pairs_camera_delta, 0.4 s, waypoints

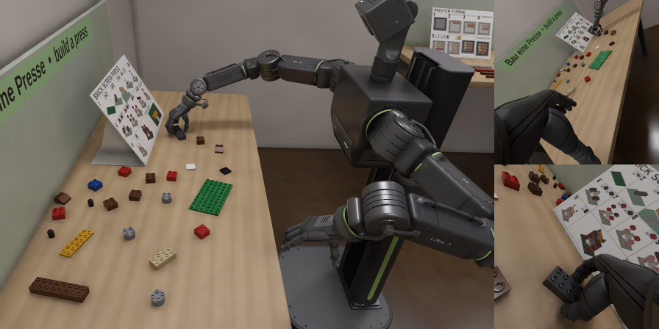R -283 -139 1449, -8 82 57, -88 21 -43, 44, tips 13 11 104, 20 68 105, 5 68 105, -9 34 55, -18 32 50. L 132 177 711, -7 82 56, 86 34 -39, 81, tips 13 10 103, 18 -89 104, 3 -90 105, -11 -90 102, -24 -88 86. Base. Camera 737, 8 -83 -56

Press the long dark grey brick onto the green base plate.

R: position x=+0 y=+0 z=+0 grip=-11 thumb thumb_x=+0 thumb_y=+6 thumb_z=+0 index index_x=+0 index_y=-6 index_z=+0 middle middle_x=+0 middle_y=-6 middle_z=+0 ring ring_x=+0 ring_y=+0 ring_z=+0 little little_x=+0 little_y=+0 little_z=+1 | L: position x=+0 y=+0 z=+0 | base forward=+0 left=+0 turn_left=+0.0
